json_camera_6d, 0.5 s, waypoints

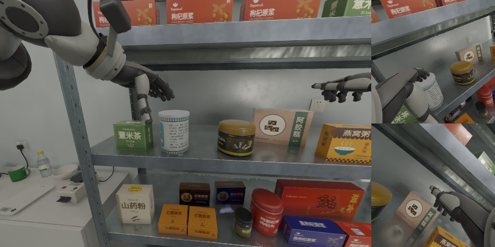R 349 -33 294, 1 64 77, 21 -75 62, 0, tips 54 81 67, 19 67 88, 4 70 93, -11 66 89, -27 58 77. L -50 -33 275, 43 81 40, -21 52 -83, 81, tips 13 24 95, 18 -102 96, 4 -103 97, -10 -103 94, -24 -99 77. Camera 212, 0 -97 -25
{"right": {"position": [0.349, -0.033, 0.294], "rotation": [-0.977, -0.155, 0.144, 0.212, -0.753, 0.623], "gripper": 0.000, "thumb": [0.054, 0.081, 0.067], "index": [0.019, 0.067, 0.088], "middle": [0.004, 0.070, 0.093], "ring": [-0.011, 0.066, 0.089], "little": [-0.027, 0.058, 0.077]}, "left": {"position": [-0.050, -0.033, 0.275], "rotation": [0.877, -0.271, -0.397, -0.214, 0.519, -0.828], "gripper": 0.081, "thumb": [0.013, 0.024, 0.095], "index": [0.018, -0.102, 0.096], "middle": [0.004, -0.103, 0.097], "ring": [-0.010, -0.103, 0.094], "little": [-0.024, -0.099, 0.077]}}

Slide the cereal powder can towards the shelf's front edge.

{"done": true}
